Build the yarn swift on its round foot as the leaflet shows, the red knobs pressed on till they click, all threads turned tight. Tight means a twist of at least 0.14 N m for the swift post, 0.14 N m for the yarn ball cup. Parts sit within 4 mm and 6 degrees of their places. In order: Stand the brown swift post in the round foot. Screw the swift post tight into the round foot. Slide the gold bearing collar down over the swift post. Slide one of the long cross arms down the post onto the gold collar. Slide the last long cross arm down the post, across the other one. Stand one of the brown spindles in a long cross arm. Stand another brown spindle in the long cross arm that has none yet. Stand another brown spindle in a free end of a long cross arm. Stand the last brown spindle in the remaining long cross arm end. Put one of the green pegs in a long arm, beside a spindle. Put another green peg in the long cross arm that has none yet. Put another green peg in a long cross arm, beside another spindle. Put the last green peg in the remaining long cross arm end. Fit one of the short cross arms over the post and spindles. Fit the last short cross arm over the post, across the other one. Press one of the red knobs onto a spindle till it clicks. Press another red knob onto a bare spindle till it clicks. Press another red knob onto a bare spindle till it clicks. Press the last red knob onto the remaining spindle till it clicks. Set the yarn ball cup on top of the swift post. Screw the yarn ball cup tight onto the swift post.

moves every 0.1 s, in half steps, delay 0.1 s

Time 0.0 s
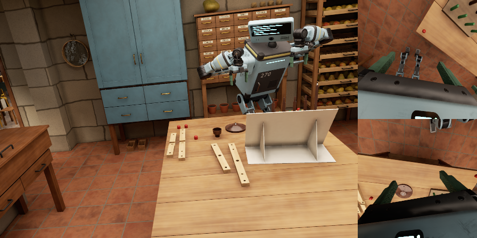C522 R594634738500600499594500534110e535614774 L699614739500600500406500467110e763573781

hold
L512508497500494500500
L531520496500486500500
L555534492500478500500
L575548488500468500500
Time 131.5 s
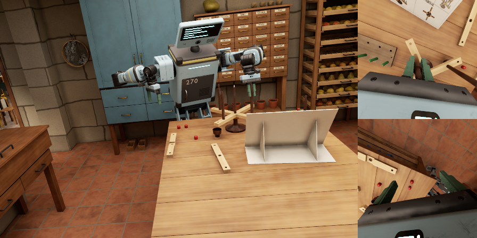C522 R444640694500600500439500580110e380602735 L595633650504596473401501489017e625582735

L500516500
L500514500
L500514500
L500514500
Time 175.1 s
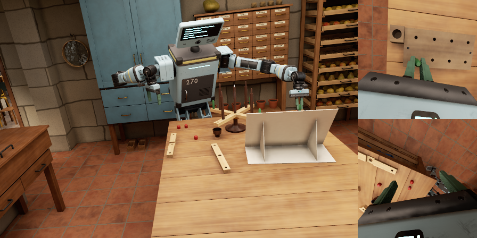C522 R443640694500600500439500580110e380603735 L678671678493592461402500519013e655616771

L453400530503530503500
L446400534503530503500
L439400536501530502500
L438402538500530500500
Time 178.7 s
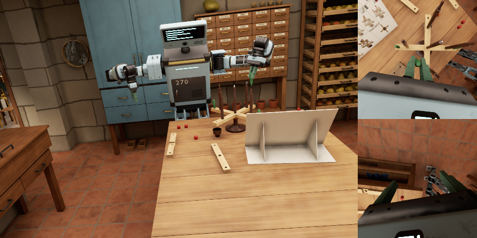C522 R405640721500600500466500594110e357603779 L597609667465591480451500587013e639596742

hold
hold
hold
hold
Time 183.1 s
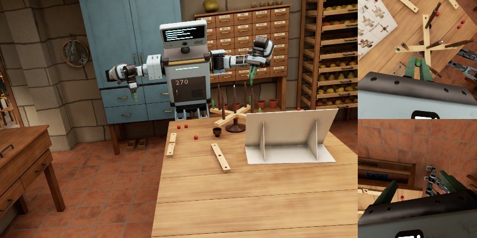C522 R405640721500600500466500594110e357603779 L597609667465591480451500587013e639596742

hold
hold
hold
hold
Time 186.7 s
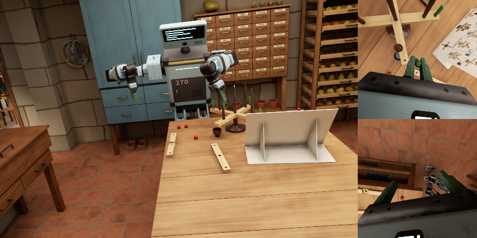C522 R405640721500600500466500594110e357603779 L550634639538592503533490406013e573583702

L472586516516530498500
L480560512510522498500
L488530506506512500500
L496510502
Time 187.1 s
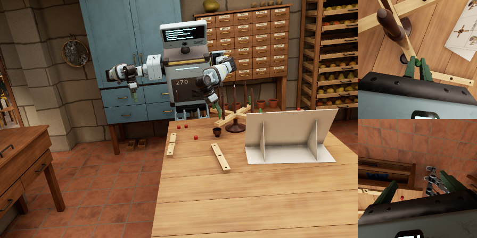C522 R405640721500600500466500594110e357603779 L544650642541591505512500401013e569592700

hold
hold
L494508502498500498500
L488516504
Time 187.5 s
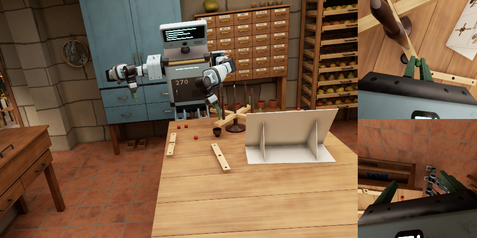C522 R405640721500600500466500594110e357603779 L544651642540591505512500401013e569592700

L490520502500500498500
L498516500
L502516500
L502514500
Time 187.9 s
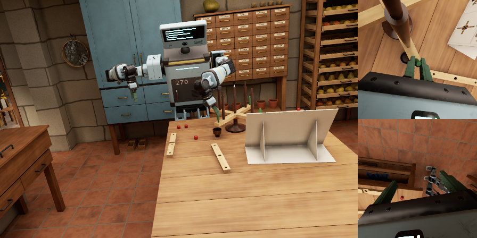C522 R405640721500600500466500594110e357603779 L542655643542591505512499401013e567594700

L500514500
L500514500
L500516500
L500514500
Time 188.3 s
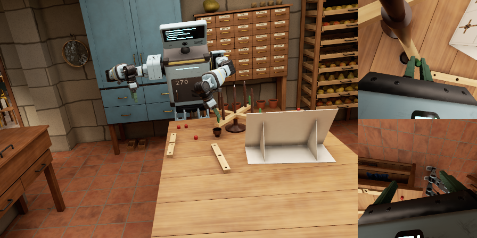C522 R405640721500600500466500594110e357603779 L542658643542591505512499401013e567596700

L500508500
hold
hold
hold
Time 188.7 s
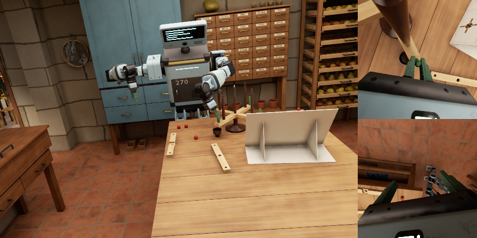C522 R405640721500600500466500594110e357603779 L542659642541591504512499401013e567597700

L500502500500500500517
hold
hold
hold
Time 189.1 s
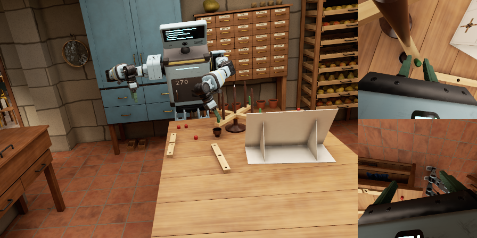C522 R405640721500600500466500594110e357603779 L542659642541591504512499401030e567597700

L498496500
L492478500
L486454500
L482436502500508500500
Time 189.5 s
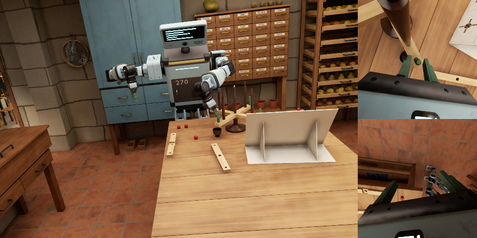C522 R405640721500600500466500594110e357603779 L541656642541591504512499401030e567596700

L480426504500518502500
L480424512500536504500
L482424522502554504500e544438513
L488424532502564504500
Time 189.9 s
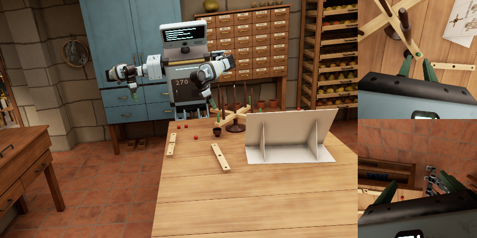C522 R405640721500600500466500594110e357603779 L537640644540592496491499400030e568587701

L492424540500564504500
L497428548500566502500
L499428552500568500500
L501430556498568498500
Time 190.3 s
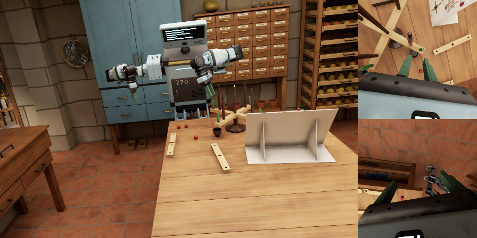C522 R405640721500600500466500594110e357602779 L535624654532592478444499417030e582574706

L503434558498564498500
L505444550498554496500
L504458538498542498500
L502478520500522500500
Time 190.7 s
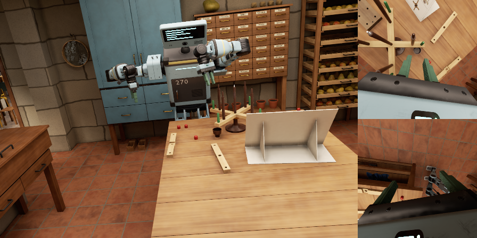C522 R405640721500600500466500594110e357603779 L536610665521591463414499449030e596567713

L500494506
hold
L500500500500500500500
L500500500
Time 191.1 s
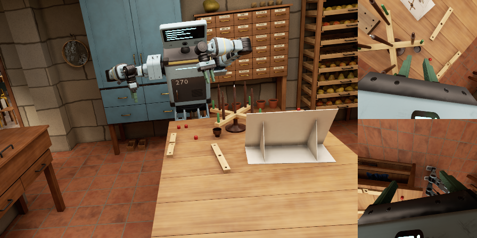C522 R405640721500600500466500594110e357602779 L536609667518591462411499455030e599566714

B500500501
B500500511
B500500528
B500500545
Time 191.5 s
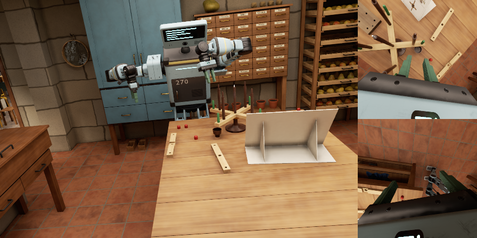C522 R407640719500600500464500593110e357602778 L539609668519591463412499453030e600566715

B500500554
B500500553
B500500545
B500500530
